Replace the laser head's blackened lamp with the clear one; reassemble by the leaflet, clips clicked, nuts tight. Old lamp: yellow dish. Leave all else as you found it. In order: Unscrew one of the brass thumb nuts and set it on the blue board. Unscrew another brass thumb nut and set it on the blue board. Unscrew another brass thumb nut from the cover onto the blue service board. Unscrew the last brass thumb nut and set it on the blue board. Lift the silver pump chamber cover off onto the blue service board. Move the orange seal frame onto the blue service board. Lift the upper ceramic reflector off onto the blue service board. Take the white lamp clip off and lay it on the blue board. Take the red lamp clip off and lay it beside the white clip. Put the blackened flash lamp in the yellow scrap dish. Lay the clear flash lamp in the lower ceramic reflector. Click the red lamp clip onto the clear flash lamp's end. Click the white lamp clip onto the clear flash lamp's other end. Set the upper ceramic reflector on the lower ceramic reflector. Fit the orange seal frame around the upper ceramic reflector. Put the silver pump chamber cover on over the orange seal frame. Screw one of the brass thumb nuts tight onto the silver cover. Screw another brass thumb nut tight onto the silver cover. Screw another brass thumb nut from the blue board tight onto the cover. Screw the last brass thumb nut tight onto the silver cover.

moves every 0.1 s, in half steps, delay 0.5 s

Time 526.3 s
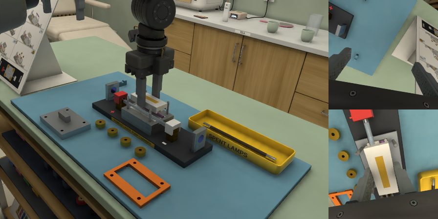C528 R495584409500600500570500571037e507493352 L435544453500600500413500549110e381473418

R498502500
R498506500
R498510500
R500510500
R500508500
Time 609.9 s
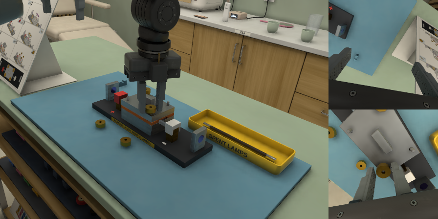C528 R497581396500600500583500556030e512486342 L434544453500600500413500549110e381473418

R498498500500416500500
R498498500500462500500
R500500500
hold
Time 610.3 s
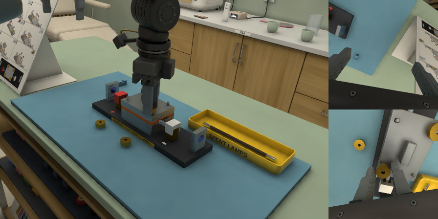C528 R497581396500600500519500598030e512486342 L434544453500600500413500549110e381473418

hold
R500500500500502500488
R498500500500512500500
R498500500500552500500
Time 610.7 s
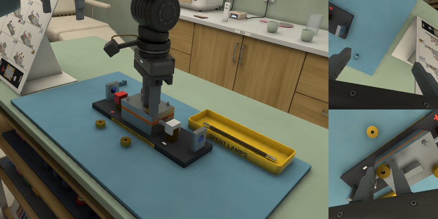C528 R497581396500600500460500592030e510483342 L434544453500600500413500549110e381473418

R498500500500594500500
R498500500500624500500
R498500500500632500500e511518496
R498500500500634500490
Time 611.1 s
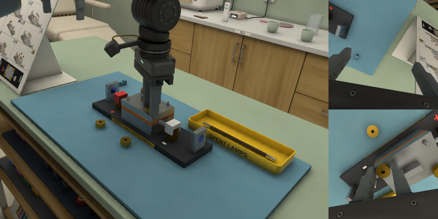C528 R497581396500600500460500592030e511483342 L435544453500600500413500549110e381473418

R498500500500634500500
R498500500500634500500
R500500500500634500500
R500500500500634500500e502508500
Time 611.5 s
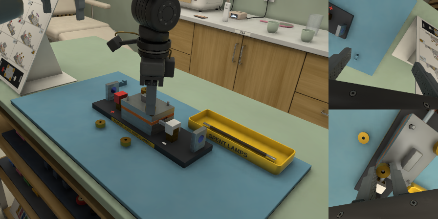C528 R497581396500600500522500597024e512487342 L435544453500600500413500549110e381473418

R500500500500634500500e500498498
R500500500500634500500
R500500500500634500500e500500500
R500500500500634500500e498494500
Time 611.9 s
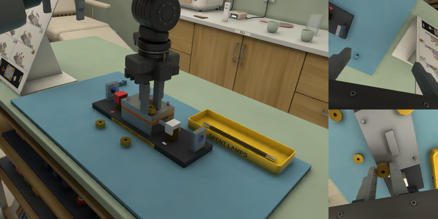C528 R497581396500600500590500544024e514491342 L435544453500600500413500549110e381473418

R500500500500634500500
R500500500500634500500e500500500
R500500500500632500500
R500500500500634500500e498498502
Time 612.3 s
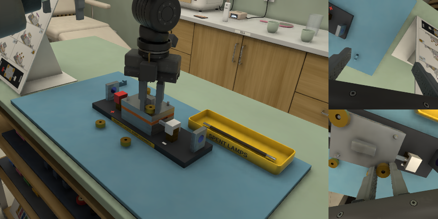C528 R497581396500600500590500457024e515492341 L434544453500600500413500549110e381473418

R500500500500634500500e498496502
R500500500500636500500
R500500500498634500500e497498504
R500500500498634500500e498498502
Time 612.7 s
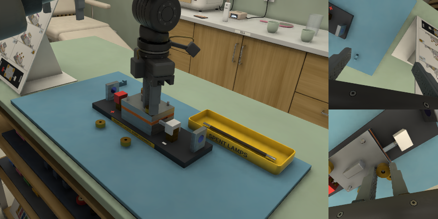C528 R497581396500600500523500403024e515492341 L434544453500600500413500549110e381473418

R500500500500634500500e498498502
R500500500500634500500e500500500
R500500500500634500500
R500500500500632500500e504510499
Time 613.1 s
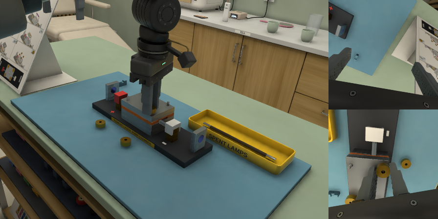C528 R497581396500600500447500415024e515492341 L434544453500600500413500549110e381473418

R500500500500626500500
R500500500500586500500
hold
hold
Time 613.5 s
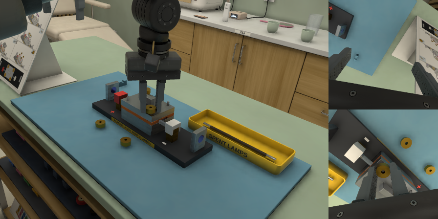C528 R497581396500600500400500499024e515492341 L435544453500600500413500549110e381473418

R498500500500500500500
hold
hold
R498500500500498500510
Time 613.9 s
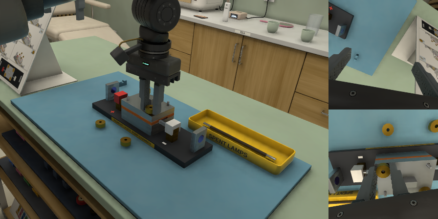C528 R497581396500600500422500562024e515494341 L435544453500600500413500549110e381473418

R498500500500488500505
R498500500500448500500
R500500500500406500500e494482501
R500498500500376500500
R500498500500370500500
R500498500500366500500e491478503
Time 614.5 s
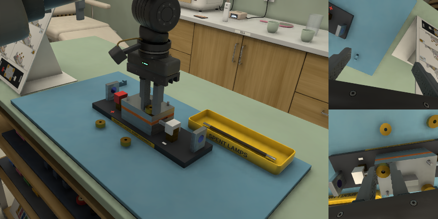C528 R497581396500600500423500564024e515494341 L435544453500600500413500549110e381473418

R500500500500366500500
R500500500500366500500
R500500498500366500500e487476504
R500500500500366500500e494486501
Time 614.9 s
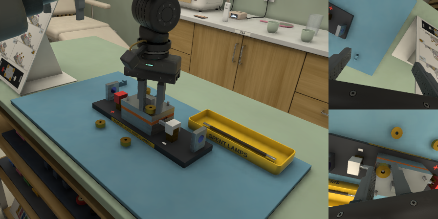C528 R497582396500600500402500518029e515492341 L434544453500600500413500549110e381473418

R500498500500368500500
R498500500500366500500e500502500
R500500500500366500500e502504498
R500500498500366500500
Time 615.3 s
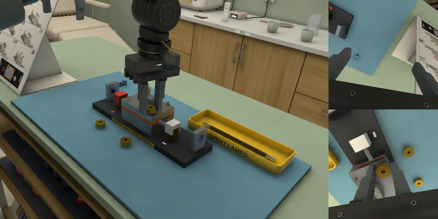C528 R497581396500600500433500426029e512487342 L434544453500600500413500549110e381473418

R500500500500374500500e502504500
R498500500500416500500
R498500500500464500500
hold
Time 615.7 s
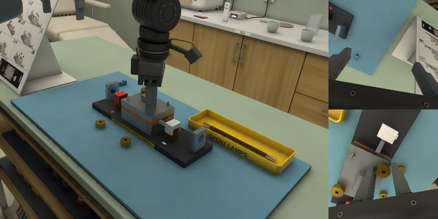C528 R497581396500600500504500400029e512486342 L434544453500600500413500549110e381473418

hold
R500500500500502500488
R500500500500512500500
R500500500500550500500
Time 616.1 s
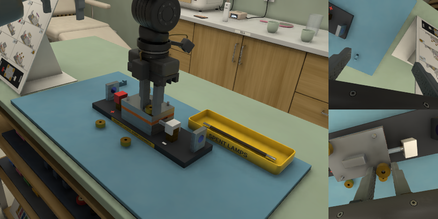C528 R497582396500600499574500433029e512487342 L434544453500600500413500549110e381473418

R500500500502592500500
R500500500502618500500
R500500500500626500500
R500500500500628500490e506516499
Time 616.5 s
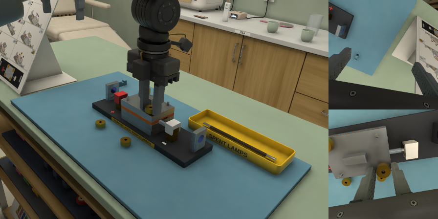C528 R497581396500600500576500434029e512487342 L434544453500600500413500549110e381473418

R500500500500628500500e500500500
R500500500500628500500
R500500500500628500500e502506500
R500500500500630500500e500500500
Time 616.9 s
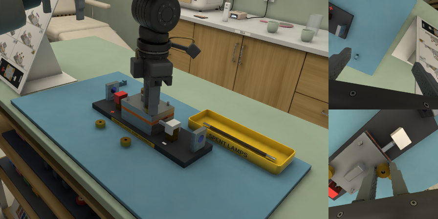C528 R497581396500600500525500403024e514490341 L434544453500600500413500549110e381473418

R500500500500630500500e498496502
R500500500500630500500
R500500500500622500500e498494500
R500500500500582500500
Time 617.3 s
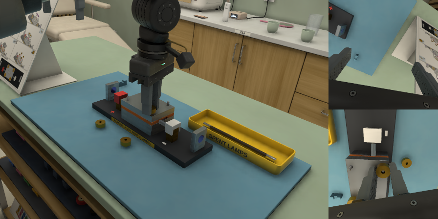C528 R497582396500600500443500418024e514491341 L434544453500600500413500549110e381473418

hold
hold
hold
R500500500500502500510
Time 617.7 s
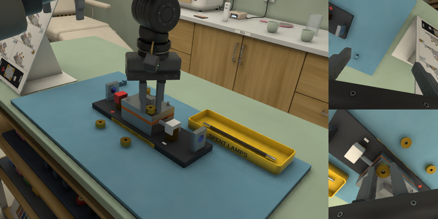C528 R497582396500600500401500490024e515492341 L434544453500600500413500549110e381473418

R500500500500502500509
hold
hold
R498498500
R498490500
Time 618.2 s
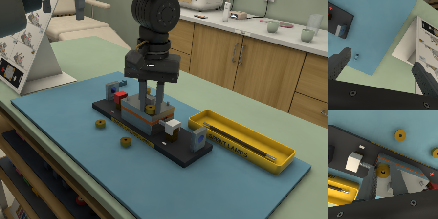C528 R497582396500600500401500514024e514491341 L434544453500600500413500549110e381473418

R500478500500492500500
R500466500500452500500
R496462497500406500500e489460494
R482468489500376500500e487456492
R467480480500370500500e489462492
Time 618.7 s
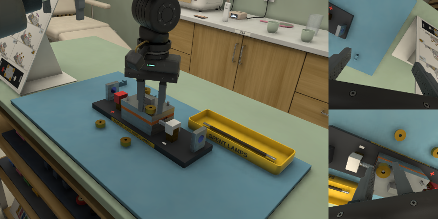C528 R497582396500600500401500515033e514491342 L435544453500600500413500549110e381473418

R456500473500370500500e493476495
R454520472500370500500e494488501
R459538475500368500500e494502509
R467550480500368500500e495512515
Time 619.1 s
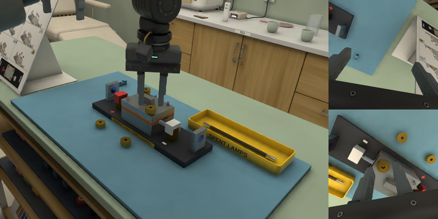C528 R497576396500600500401500486033e513487341 L435544453500600500413500549110e381473418

R476556486500370500500e503532517
R484558489500370500500e508542515
R491554494500370500500e504536515
R496546497500374500500e502530512
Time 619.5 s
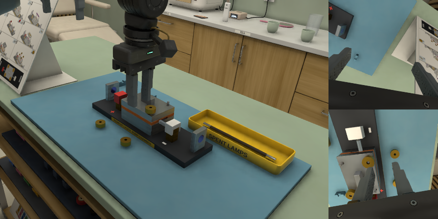C528 R489576391500600500457500410033e511481340 L434544453500600500413500549110e381473418

R498534500500396500500e505532509
R500524500500428500500
R500512500500464500500
R500506500500486500500
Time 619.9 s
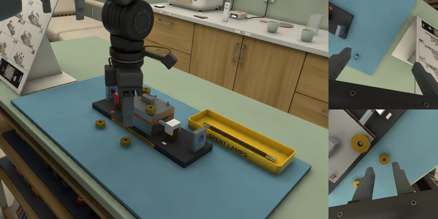C528 R484586389500600500532500405033e512486342 L434544453500600500413500549110e381473418

R500502500
hold
hold
hold
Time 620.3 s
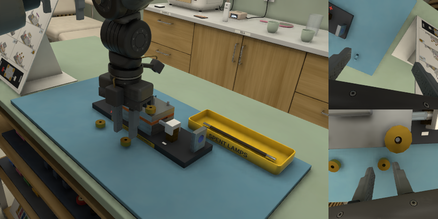C528 R484593388500600500586500448033e512492344 L434544453500600500413500549110e381473418

R500508500500496500500
R500518498500492500500
R500524498
R500520500
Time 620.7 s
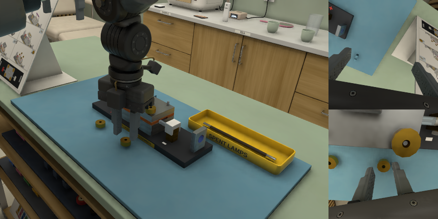C528 R484594388500600500589500454033e512492345 L434544453500600500413500549110e381473418

R500514500
R500508500
hold
hold
hold
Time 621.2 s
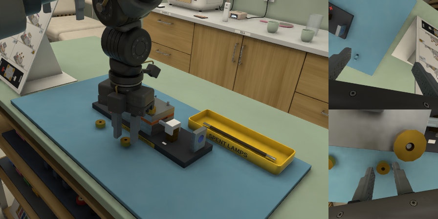C528 R484597388500600500590500457033e513495346 L434544453500600500413500549110e381473418

R500500500500500500485
hold
hold
hold
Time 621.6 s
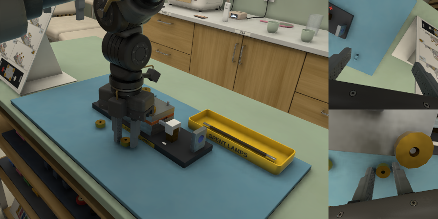C528 R484599388500600500590500457033e513496346 L434544453500600500413500549110e381473418

R498496500
R498490500
R498482500502478500490
R500474500502442500500
R502456500500410500500
R504432503498398500500e494452485
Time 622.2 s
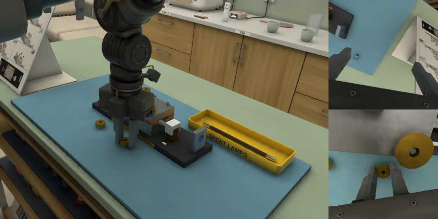C528 R484599388500600500590500457024e513496346 L434544453500600500413500549110e381473418

R509410508500396500500e494442477
R516400513500396500500
R532404525500396500500
R550414541500394500500
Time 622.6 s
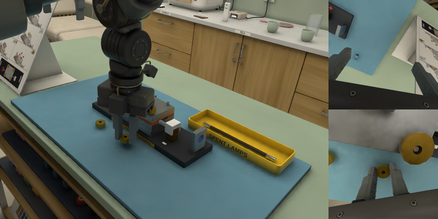C528 R484596388500600501596500472024e513493345 L435544453500600500413500549110e381473418

R566444553500396500500e485480508
R579478561500394500500e490514525
R578514559500394500500e490532539
R568540554500394498500e485534544
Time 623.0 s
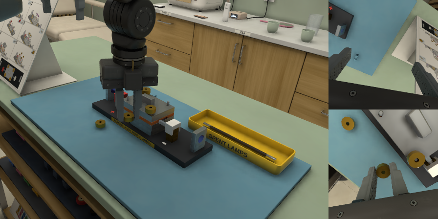C528 R486581389500600500592500539024e511483341 L434544453500600500413500549110e381473418

R547544536500408498500e484524536
R521536518500428498500
R505520505502456498500
R500512500
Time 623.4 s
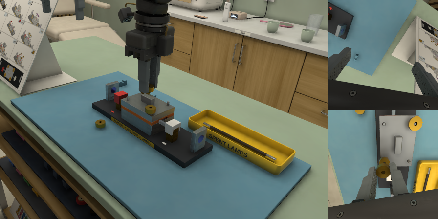C528 R499569400499600500537500593024e508479343 L434544453500600500413500549110e381473418

R500506498500494500500
hold
R500500500500500500500
hold
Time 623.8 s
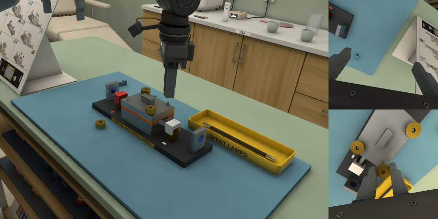C528 R507576407500600499485501599024e505482348 L435544453500600500413500549110e381473418

hold
hold
hold
hold
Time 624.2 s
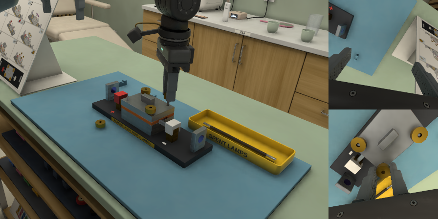C528 R507577407500600500476500597024e506483349 L435544453500600500413500549110e381473418

R498504500
R498506500
R498508500
R500508500
R500508500
R500508500
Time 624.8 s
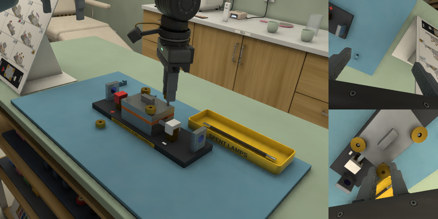C528 R507577407500600500477500597024e506483348 L435544453500600500413500549110e381473418

R500506500
R500506500
hold
R500500500
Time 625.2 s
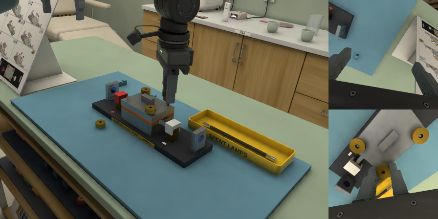C528 R507579407500600500477500597024e506484349 L435544453500600500413500549110e381473418

hold
hold
R500500500500550500500
R500500500500600500500
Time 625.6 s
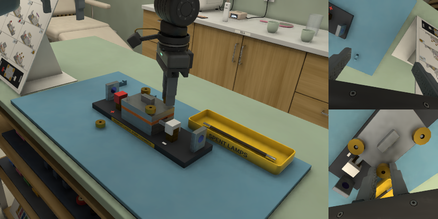C528 R507580407500600500477500597024e506485349 L434544453500600500413500549110e381473418

R500500500500630500500
R500500500500632500500
R500500500500632500500
R500500500500634500500
R500500500500634500500e508520499
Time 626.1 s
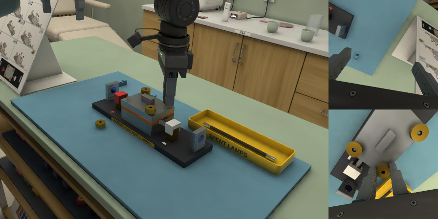C528 R507580407500600500496500600024e506485349 L434544453500600500413500549110e381473418

R500500500500634500500e502506500
R500500500500634500500
R500500500500636500500e500502502
R500500500500634500500e497498504
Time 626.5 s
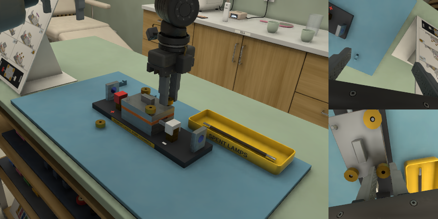C528 R507580407500600500574500567024e509491348 L434544453500600500413500549110e381473418

R500500500500634500500e498496502
R500500500500634500500e498496500
R500500500500634500500
R500500500500634500500e500500500
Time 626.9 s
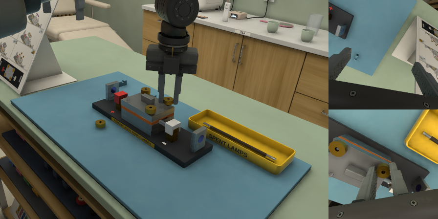C528 R507581407500600500599500484024e510493348 L434544453500600500413500549110e381473418

R500500500500634500500e500502502
R500500500500634500500e498494502
R500500500500634500500e500500500
R500500500500634500500e500500500
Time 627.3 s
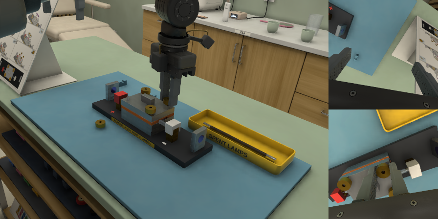C528 R507581407500600500549500413024e510493348 L434544453500600500413500549110e381473418

R500500500500634500500e500498498
R500500500500634500500e500500500
R500500500500634500500e500500500
R500500500500634500500e502504498
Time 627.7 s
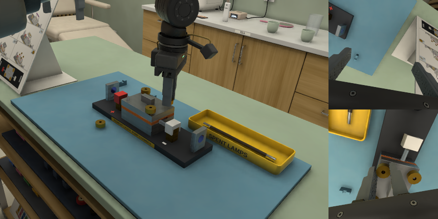C528 R507581406500600500452500412024e510493348 L434544453500600500413500549110e381473418

R500500500500634500500e500500500
R500500500500634500500e500500500
R500500500500626500500
R500500500500584500500
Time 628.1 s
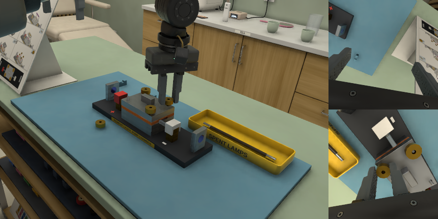C528 R507581406500600500402500482024e510493348 L434544453500600500413500549110e381473418

R500500500500536500500
hold
hold
R500500500500498500510
